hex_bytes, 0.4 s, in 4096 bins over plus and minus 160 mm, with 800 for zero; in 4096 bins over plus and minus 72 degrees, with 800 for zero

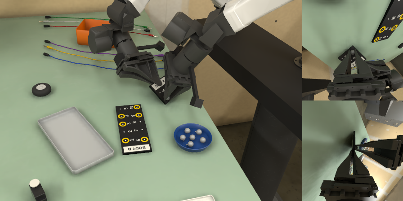R 36 528 783, 46 50 -73, 40 -85 -33, 5. L 64 539 730, -41 85 33, -90 -31 -30, 13. Camera 563, 2 60 80, 100 -3 0

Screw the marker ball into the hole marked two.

800800800800800800FFF7FE80B801802806CD2D65
